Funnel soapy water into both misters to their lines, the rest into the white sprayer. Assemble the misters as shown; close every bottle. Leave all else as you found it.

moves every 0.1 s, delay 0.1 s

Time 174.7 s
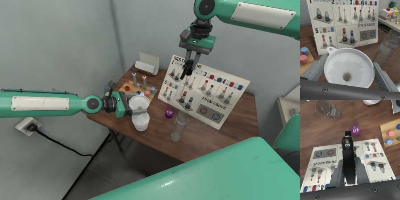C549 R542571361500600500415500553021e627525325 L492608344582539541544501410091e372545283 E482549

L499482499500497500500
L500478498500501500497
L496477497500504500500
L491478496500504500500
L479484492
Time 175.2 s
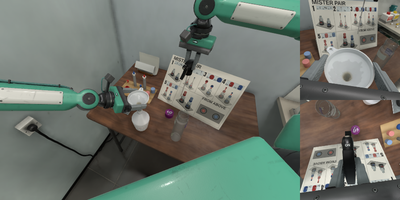C549 R542571361500600500415500553021e627525325 L491598343582539542545501411090e372535282 E482549

L469490488
L460496484
L456498484
L455499483
L455499484
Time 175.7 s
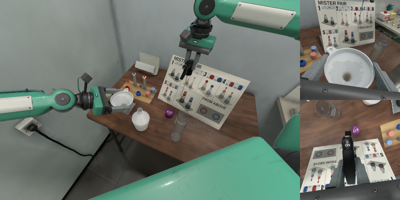C549 R542571361500600500415500553021e628525325 L473595337582539541544501410090e358540265 E482549

L456499484
L456499484500501499500
L456499484
L458499485e488513457
L474499491e494503476
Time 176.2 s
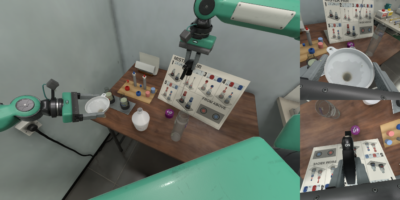C549 R542571361500600500415500553021e628525325 L449595328583539541544501410090e346552239 E482549

L491499497
hold
hold
hold
hold
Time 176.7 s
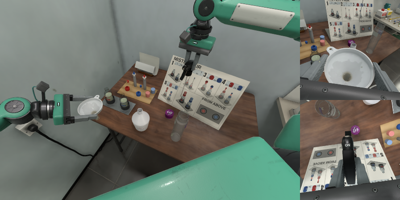C549 R542572361500600500415500553021e627525325 L445595327583539541544501410090e345553232 E482549

R480499493500502500500
R460500487500505500500
R449501484500506500500e463482524
R449500484500505500500e462481522 L499500499
R450499483501505500500e459484522
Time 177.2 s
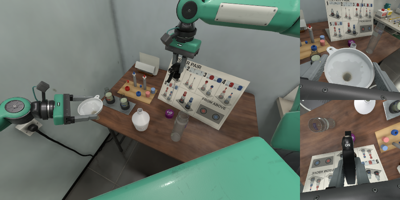C549 R527572356500600500419500559021e619521331 L445596327583539541544501410090e345553232 E482549

R451500483500506501500e457485520
R452500484500506501500
R452500485500506500500
R452501484500505500500
R455500485500505501500e455490511
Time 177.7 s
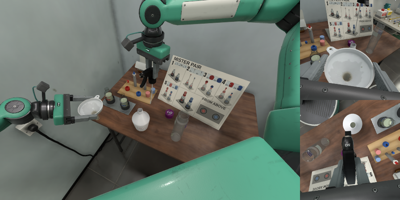C549 R501573348501600500426501567021e596512341 L445596327583539541544501410090e345553232 E482549

R471500490
R490499496
hold
hold
hold
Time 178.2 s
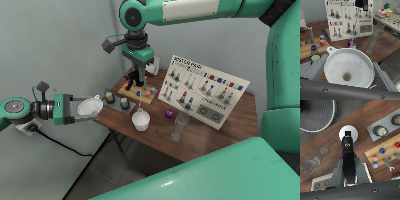C549 R491573345500600500428500569021e584509343 L445595327583539541544501410090e345553232 E482549

hold
R501499500
R502500500
R503500500
hold
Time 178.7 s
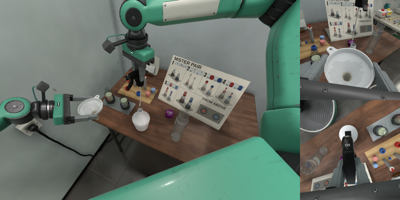C549 R491573345500600500428500569021e584510343 L445595327583539541544501410090e345553232 E482549

hold
hold
R501503496
R502507494
R502512495
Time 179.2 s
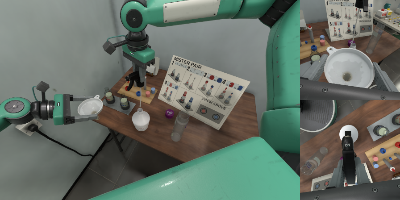C549 R492574344500600500428500569021e584510343 L445595327583539541544501410090e345553232 E482549

R500517497
R499524496
R498529496e492510506
R497532496
R498534496
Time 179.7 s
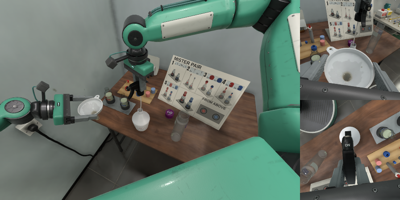C549 R491586343500600500428500569021e583514346 L445595327583539541544501410090e345553232 E482549

R499535496
R499535497
R499533497e491514506
R500530498
R501523498
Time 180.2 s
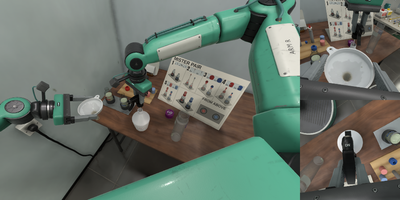C549 R490604341500600500428500569021e579522349 L445595327583539541544501410090e345553232 E482549

R501517499
R501509499
hold
hold
R500502499
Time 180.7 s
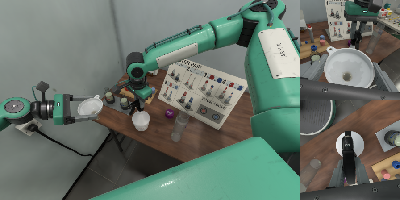C549 R490610341500600500428500569021e577526350 L445595327583539541544501410090e345553232 E482549

R500505499 L501499499
R500507499
R501507499
R501506499
R501505499
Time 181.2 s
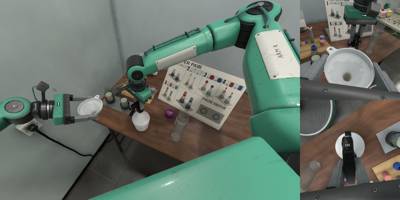C549 R489614341500600500428500569021e577528351 L445595327583539541544501410090e345553232 E482549

hold
hold
R501499500
hold
hold
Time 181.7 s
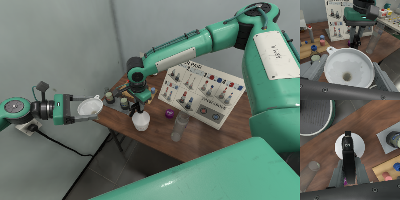C549 R489615341500600500428500569021e576529351 L445595327583539541544501410090e345553232 E482549

R501500499
R501501499500500500529
hold
R501500499
hold
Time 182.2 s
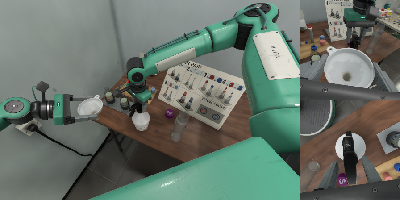C549 R489615341500600500428500569050e576529351 L445595327583539541544501410090e345553232 E482549

R501497499 L502497502
R501486499 L508488513
R501474499e502485496 L515478526
R501467500 L519473533
R501468500 L519471535
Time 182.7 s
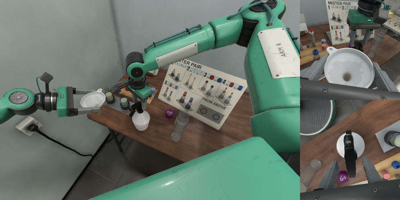C549 R489608341500600500428500569050e577526351 L449590335583539540544501410090e347551238 E482549

R501480499 L518471534
L519471534e515490535
R501499499 L519472534501499501500e517493535
L518472534e518489533
L518471534
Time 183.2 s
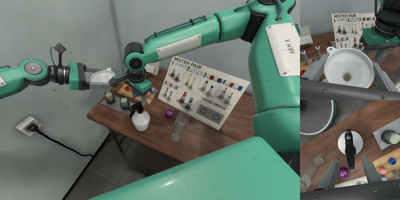C549 R489602341500600500428500569050e579522349 L457576353582539541544501410090e353545257 E482549

L517473531500500500500
L512481519
hold
L500499499
hold
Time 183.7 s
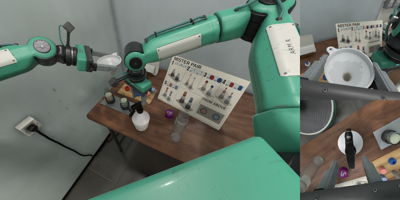C549 R489602341500600500428500569050e578522349 L463566364583539541544501410090e360539268 E482549

hold
hold
hold
B502501495
B507503486
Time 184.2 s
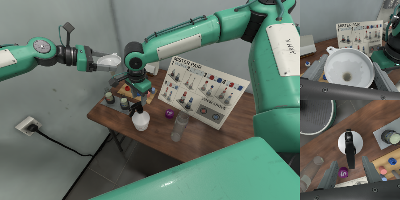C549 R489602341500600500428500569050e578522349 L463567364583539541544501410090e360539268 E482549

B512505475
B517507465
B522508455
B527509447
B530511439
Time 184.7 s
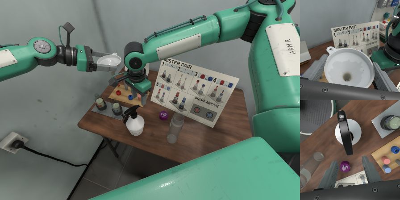C549 R489602341500600500428500569050e577522350 L463567364583539541544501410090e360539264 E482549

B533512432
B536513426
B538513422
B541514418
B541514417
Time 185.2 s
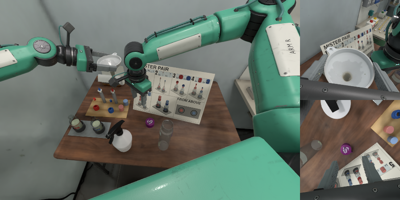C549 R489602341500600500428500569050e576522350 L463567364583539541544501410090e361539262 E482549

B541514418
B541513417
B539513421
B537513424
B535512429
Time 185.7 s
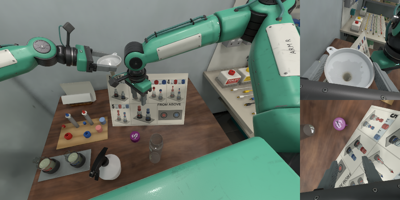C549 R489602341500600500428500569050e576522349 L463567364583539541544501410090e361539262 E482549

B532511435
B528510443
B523509451
B519507461
B514505471
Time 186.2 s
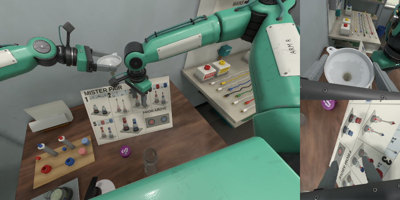C549 R489602341500600500428500569050e578522348 L463567363583539541544501410090e360539264 E482549

B509504481
B504502491
hold
hold
hold
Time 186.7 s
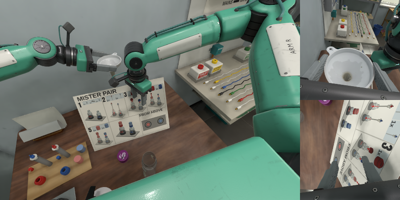C549 R489602341500600500428500569050e579522349 L463566363583539541544501410090e360539268 E482549

hold
hold
hold
hold
hold
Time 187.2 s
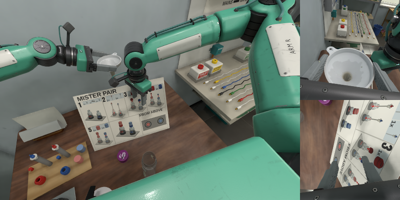C549 R489602341500600500428500569050e579522349 L463567364583539541544501410090e360539268 E482549

L499484499500501501500
L497473499501503503500
L492484500503510509500
L487507500505516515500
L483521501505519518500
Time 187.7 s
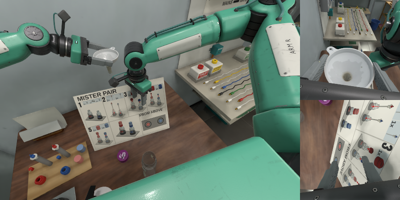C549 R489602341500600500428500569050e578522349 L460561364582546534535507406090e361536269 E482549

L482525502505520519500e513500517
L482526501505521519500e515497518
L481526501506521519500
L480526501506520520500
L480525502505520520500
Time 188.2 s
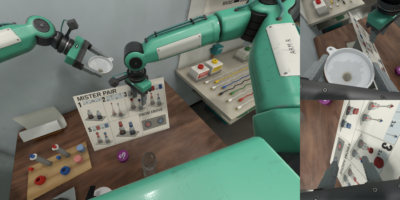C549 R489602341500600500428500569050e578522349 L450575365571570511494522403090e367535276 E482549

L480525502505520519500
L479526503505520519500
L479526503506520519500e516494514
L479525503506520519500
L478524504505520519500
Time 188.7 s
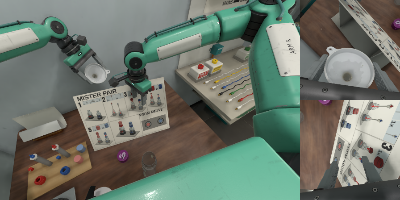C549 R489602341500600500428500569050e579522349 L439589366544590497452521415090e374533283 E482549

L479524504505519519500
L479525505506520520500
L480527504505518518500e513498510
L486534503504513512500
L493538501502506506500
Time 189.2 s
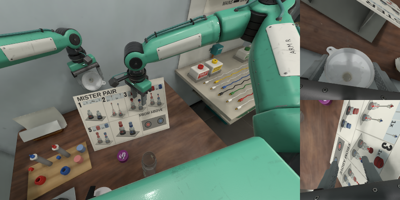C549 R489602341500600500428500569050e578522349 L429603369510599496422506438090e381532289 E482549

L497528499
hold
L500499499
hold
hold
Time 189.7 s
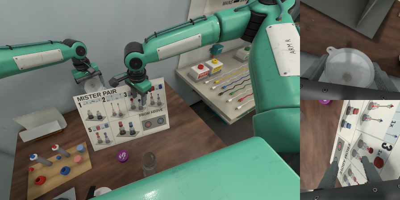C549 R489602341500600500428500569050e578522349 L427613369507600497420504441090e381536290 E482549

hold
hold
hold
hold
hold
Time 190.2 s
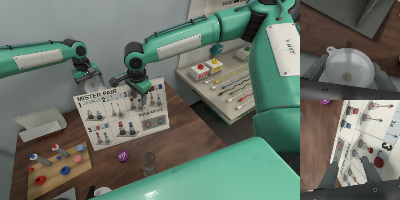C549 R489602341500600500428500569050e578522349 L427613369507600497420504441090e381536290 E482549

hold
hold
hold
hold
hold
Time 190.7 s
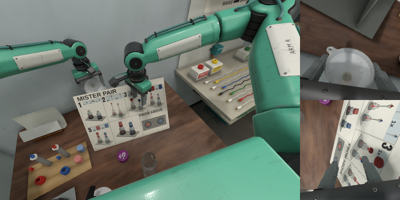C549 R489602341500600500428500569050e578522349 L427613369507600497420504441090e381536290 E482549

hold
hold
hold
hold
hold
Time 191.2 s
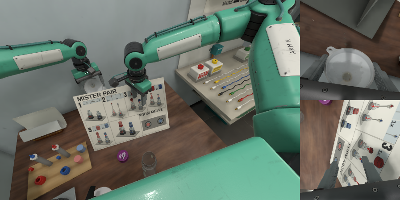C549 R489602341500600500428500569050e578522349 L427613369507600497420504440090e381536290 E482549

hold
hold
hold
hold
hold
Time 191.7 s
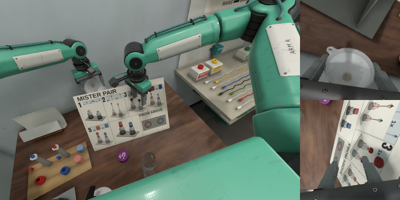C549 R489602341500600500428500569050e578522349 L427613369507600497420504440090e381536290 E482549

hold
hold
hold
hold
hold
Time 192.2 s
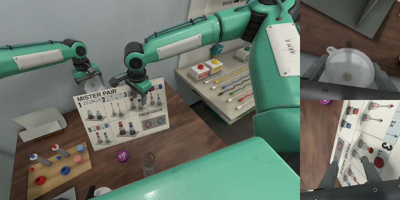C549 R489602341500600500428500569050e578522349 L427613369507600497420504440090e381536290 E482549

hold
hold
hold
hold
hold
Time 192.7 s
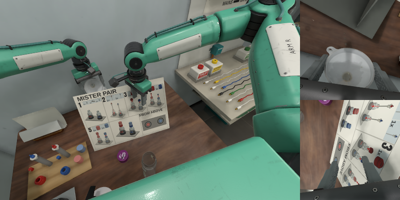C549 R489602341500600500428500569050e578522349 L427613369507600497420504441090e381536290 E482549

hold
hold
hold
hold
hold
